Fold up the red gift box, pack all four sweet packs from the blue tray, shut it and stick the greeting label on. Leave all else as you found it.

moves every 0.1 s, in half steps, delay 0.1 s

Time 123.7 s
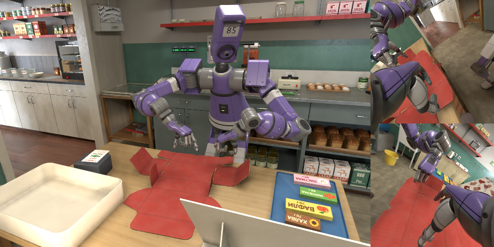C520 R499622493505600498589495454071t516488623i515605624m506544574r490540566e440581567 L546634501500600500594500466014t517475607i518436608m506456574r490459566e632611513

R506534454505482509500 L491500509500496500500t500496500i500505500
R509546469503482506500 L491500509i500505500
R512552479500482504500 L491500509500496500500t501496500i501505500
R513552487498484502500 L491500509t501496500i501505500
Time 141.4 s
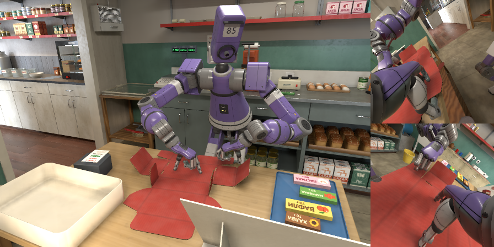C520 R502642482501600499596499473072t515486623i515604624m506544574r490540566e451589553 L548645501491600502596509473029t516484607i516422607m506457574r490460566e638615523

Rt500502501 L478470504
Rt500503501i501503499 L476460504
L465454507
Rt500504501 L457458508502496502500
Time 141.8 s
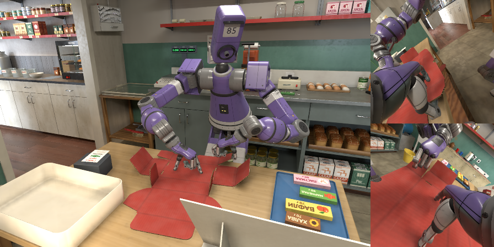C520 R502643482500600499596500473074t515486622i515606623m506544574r490540566e451589553 L543638503491600502596509473029t516484607i516422607m506457574r490460566e632616519

L451468508503486510500t500500499
L449478503502472518500
Rt500504502i501501500 L452490502504458526500
L452500500501448532500
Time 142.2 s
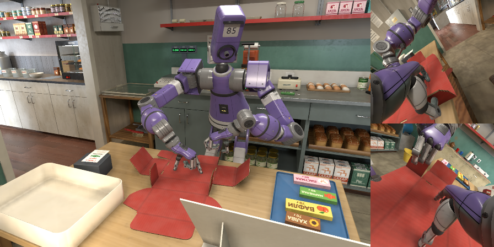C520 R501643482500600499596500473074t515486622i515607623m506544574r490540566e451589553 L532632504481598502598519488029t516484607i516422607m507457574r490460566e627621522

Rt499505502 L458512498499446534500e491554602
L464520499495446534500e485556625
L472526499491450531500e480546633
Rt499505502 L478532500492458525500e477534624
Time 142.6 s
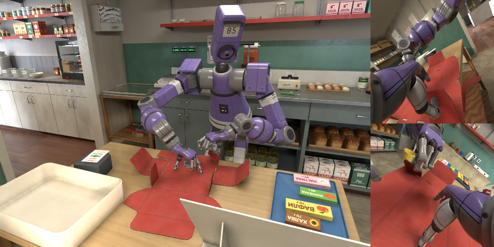C520 R502643482500600499596500473073t515487623i515607623m506544574r490540566e451588553 L523634504459591489587542525029t516484607i516422607m507457574r490460566e624632546

Ri501500500 L484534501495476514500e481518581
L490522499498496502500e492504523
Rt499506502 L502488498501514490500t500501500e506492456
L514460497506528482500e513478403
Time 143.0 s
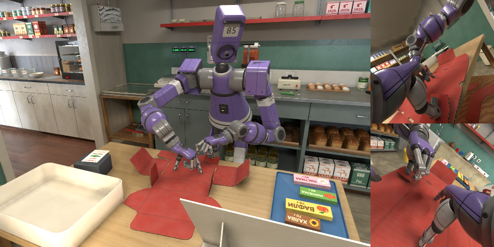C520 R501643482500600499596500473073t515487623i515607623m506544574r490540566e451588553 L520638504455587481580549534029t516484607i516422607m506457574r490460566e622633551

Ri500499501 L520446498508542475500e512462367
L529446495507550470500e509446358
L541444488505548470500e509438376
Ri500499500 L558448475502542476500e519436405
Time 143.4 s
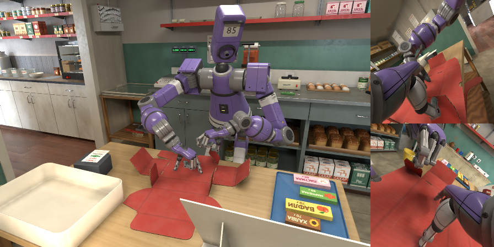C520 R502643482500600499596500473073t515487623i515606624m506544574r490540566e451588553 L525627504468595496594532509030t516484607i516422607m507457574r490460566e625623524

Rt499507502 L576466455501534484500
L586484442501528490500
L590492436501526492500
L589494432501524494500
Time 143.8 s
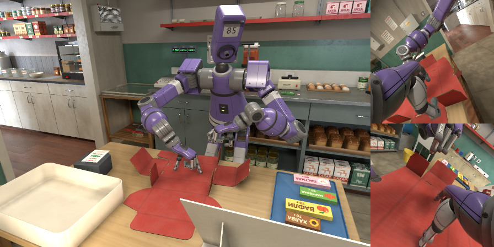C520 R502642482500600499596500473073t515486623i515605624m506544574r490540566e451589553 L542621495479598502597521485030t516484607i516422607m507457574r490460566e635611516

Rt500508502 L581502425500518498500
Ri501501500 L572510418502512502500
Rt500509503 L564516411504506504500
L556520411503502506500
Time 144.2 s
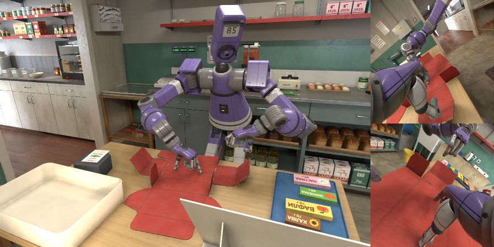C520 R502642482500600499596500473073t515486622i515606624m506544574r490540566e451588553 L560621479479598506594522474030t516484607i516422607m507457574r490460566e640605514

L547520424501500506500
L533514443502498504500
L517508467500498502500
Rt499509503i501499501
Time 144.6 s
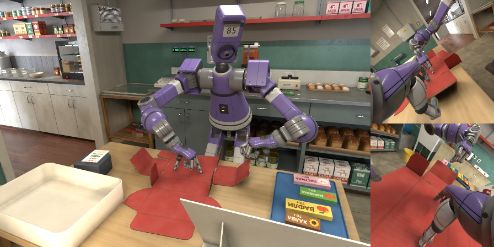C520 R501643482500600499596500473073t515487623i515607623m506544574r490540566e451588553 L569624465474596508593527475030t516484607i516422607m507457574r490460566e638604511

hold
Ri501498501
hold
hold
